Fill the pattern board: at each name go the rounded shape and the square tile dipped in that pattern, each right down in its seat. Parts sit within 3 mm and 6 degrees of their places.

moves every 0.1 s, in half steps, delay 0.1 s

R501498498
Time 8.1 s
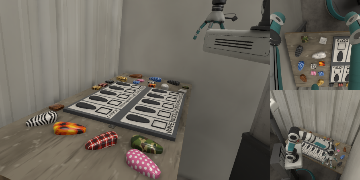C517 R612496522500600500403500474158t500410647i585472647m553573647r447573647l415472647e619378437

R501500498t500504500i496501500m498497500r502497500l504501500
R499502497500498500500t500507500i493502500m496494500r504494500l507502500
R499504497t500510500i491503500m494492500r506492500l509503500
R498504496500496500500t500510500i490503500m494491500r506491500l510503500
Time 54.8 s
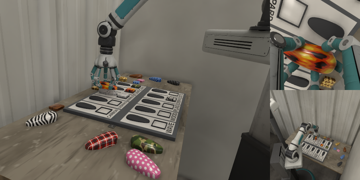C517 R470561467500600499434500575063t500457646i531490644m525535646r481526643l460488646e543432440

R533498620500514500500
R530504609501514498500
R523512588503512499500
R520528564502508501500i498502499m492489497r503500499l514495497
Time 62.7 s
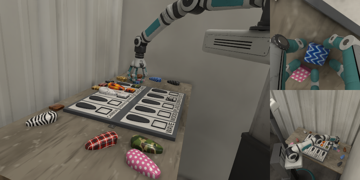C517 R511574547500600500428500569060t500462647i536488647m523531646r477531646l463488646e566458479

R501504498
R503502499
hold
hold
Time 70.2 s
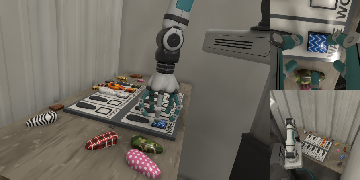C517 R526563395500600500532500405083t500451647i546485647m529540647r471540647l454485646e556403400

R476498460500582500500
R477500458499584502500
R477500458499584502500
R475498459500584500500
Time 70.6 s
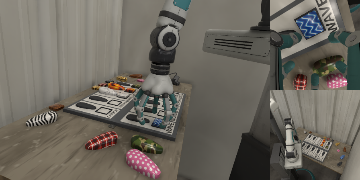C517 R520563385500600500466500406088t500448647i549484647m531542647r470542647l451484646e555406393

R475498459500584500500
R476498460500582500500
R479498462499576502500
R481502468499568502500
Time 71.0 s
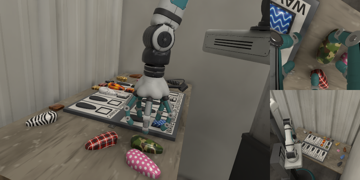C517 R514563377500600501423501437088t500448647i549484647m531542647r469542647l451484646e555407389

R485512476498552499500
R489522483498538499500
R494522491499522502500
R499520497499510502500
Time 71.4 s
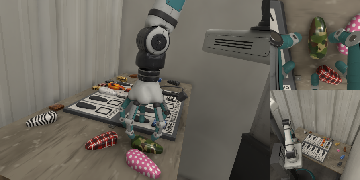C517 R511566371501600500404501473088t500448647i549484647m531542647r469542647l451484646e553411386

hold
R503502502500500500500
hold
hold
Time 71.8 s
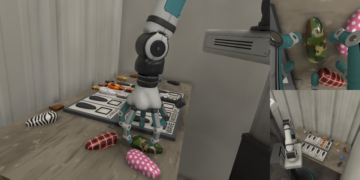C517 R510569370500600500403500477088t500448647i549484647m531542647r469542647l451484646e552413385

R502510501
R502520501
R502524501
R502522501
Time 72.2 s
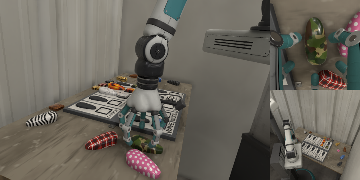C517 R510571370500600500403500477088t500448647i549484647m531542647r469542647l451484646e551415385

R502518501
R503516502
R502512501
R502508501
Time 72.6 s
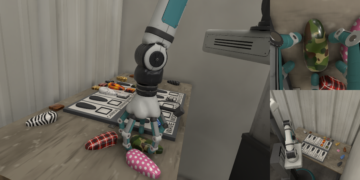C517 R511575370500600500403500477088t500448647i549484647m531542647r469542647l451484646e549419384

R502504501
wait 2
Rt500502500i498500500m499498500r501499500l501501500
Rt500505500i495501500m497496500r503496500l505502500
Rt500509500i492503500m495493500r505493500l508503500
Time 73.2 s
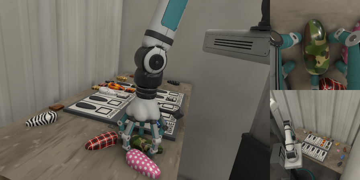C517 R511577370500600500403500477087t500449647i549484647m530542647r470542647l451484646e548420384

Rt500511500i490504500m493491500r507491500l511503500
Rt500505500i496501500m493491500r507491500l511503500
Rt500502499i494499499m498497499r502497499l503501499
Rt500505497i489499496m496495497r504495497l506502497
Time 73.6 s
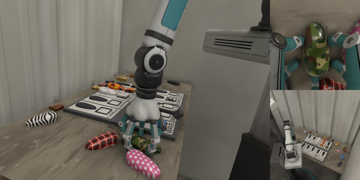C517 R511577370500600500403500477069t500456647i544488647m524534647r476534647l461487646e548420384

Rt500510496i483501495m495492496r505493496l508503496
R502496501i485501496r506492497
R502484501t500508498i486499497m497495498
R501468506m498498499l502500500
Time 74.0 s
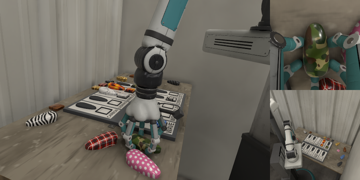C517 R510577370500600500403500477062t500457646i542490646m520528644r476531645l468490643e548420384

R499448519t500508498i486497496r507494497
R496438538
R491442564
R487456588i485496497r507495498
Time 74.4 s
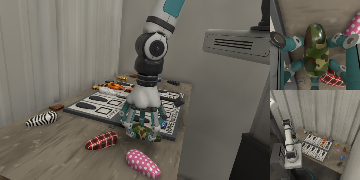C517 R510567374500600500403500477062t500457646i542489646m520528644r476531645l470490643e552412388

R483474611
R479490628500498500500
R479498635
R478500637i484495496
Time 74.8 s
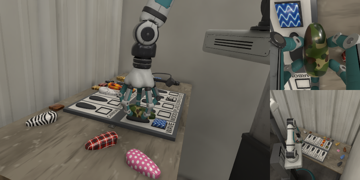C517 R506561400500600499403500476062t500457646i542489646m520528644r477531645l470490643e552407407

R479500635
R479498635502498501500
R479498635
R479498635503498499500
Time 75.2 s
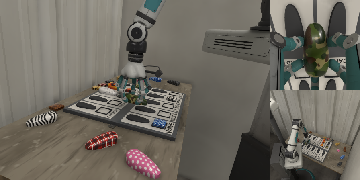C517 R501561426500600499403500475062t500457646i542488646m520528644r477531645l470490643e551409420

R479500635
R479498635
R481498634502498501500
R479498633i484494496m497499499r507496498
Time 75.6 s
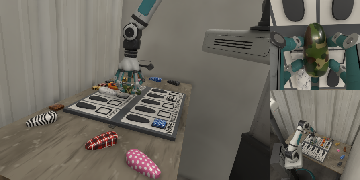C517 R496561459500600499403500474062t500457646i542488646m520528644r477531645l470490643e551416440

R479498633
R479498633
R481498634502498501500
R480498631
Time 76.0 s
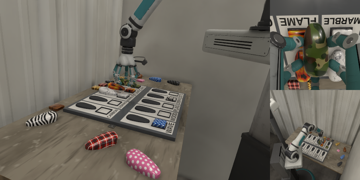C517 R491561489500600499404500474062t500457646i542488646m520528644r478532645l470490643e552427454

R482500620
R485506605
R489518582
R492532559
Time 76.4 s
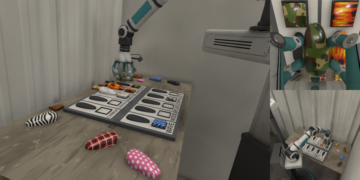C517 R487562512500600499404500473062t500457646i542488646m520528644r478532645l470490643e553439462

R496534531
R499526512
R502512501502498501500
hold
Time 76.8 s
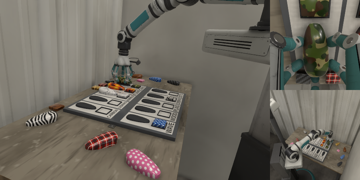C517 R486569520500600500404500473062t500457646i542488646m520528644r478532645l470490643e553451466

hold
Rm496499499r505495498
hold
hold
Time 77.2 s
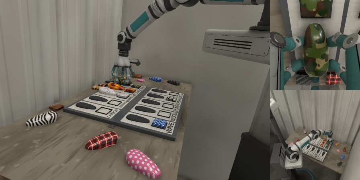C517 R486570520500600500404500472062t500456646i542488646m520528644r477531645l470490643e553452466

R502496497
hold
R502496497
hold
hold
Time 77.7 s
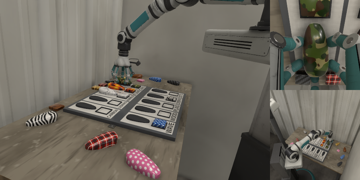C517 R486570520500600500404500472062t500456646i542488646m519528644r477531645l470490643e553451466

hold
R500500500500504500500
R499502502500506500500m498498499r506496499
R500506500500506500500
R502508501500504500500
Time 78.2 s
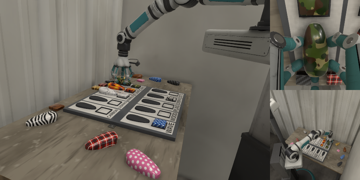C517 R485571520500600500403500475062t500456646i542488646m520528644r477531645l470490643e553453466

R503508499
R503506499
hold
hold
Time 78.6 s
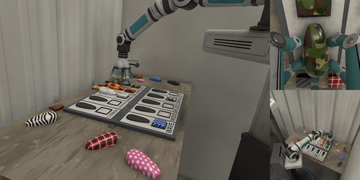C517 R485573521500600500403500476062t500456646i542488646m520528644r477531646l470490643e553455466

hold
R502498497t500504499i492499498m499499499r503498499
R502500497t500499500i499500500m500499500r500499500
Ri501500500m500501500r500501500l499500500
R503496499m501501500r500501500
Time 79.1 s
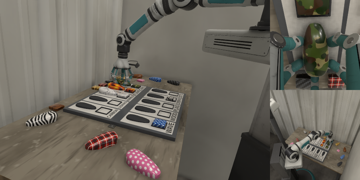C517 R485573521500600500403500476063t500455646i543489646m520528644r476531646l470490643e553456466

R504494498t500499500i500499500m501502500r500502500l498499500
R504492498i501498500r499502500l498499500
R504482498t500495500i504497500m503505501r497505500l494498501
R503470495500502500500t500490500i509495500m508511502r493509500l485496502
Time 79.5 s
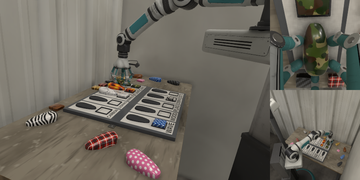C517 R485572521500600500403500476067t500454646i544488646m521530644r476534646l468489643e553455466

R502458482500508500500t500492500i507496500m509511502l484495503
R502452465500514500500t500496500i503498500m507509501l487496502
R502460439500524500500t500501501m504505501r498503501l492498502
R502474415500534500500l496499501
